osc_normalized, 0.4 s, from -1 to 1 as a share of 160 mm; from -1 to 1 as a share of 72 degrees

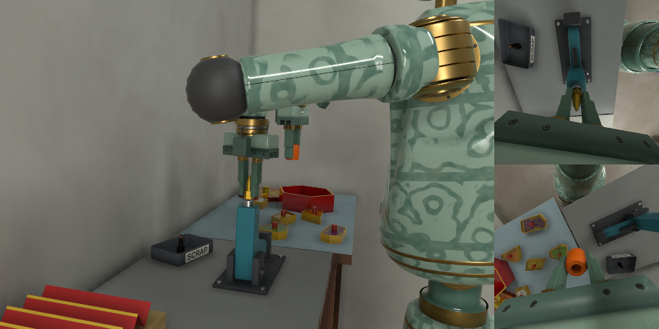R 405 -108 1024, 0 0 -100, 0 100 0, 32. L 405 135 964, 0 0 -100, -100 10 0, 17. Base. Camera 16 918 1140, 45 -88 -14, -89 -46 3

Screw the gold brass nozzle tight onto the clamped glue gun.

[0.000, 0.000, 0.000, 0.000, 0.000, 0.000, 0.59, -0.003, -0.001, -0.002, -0.001, 0.002, -0.287, 0.99, 0.000, 0.000, 0.000]
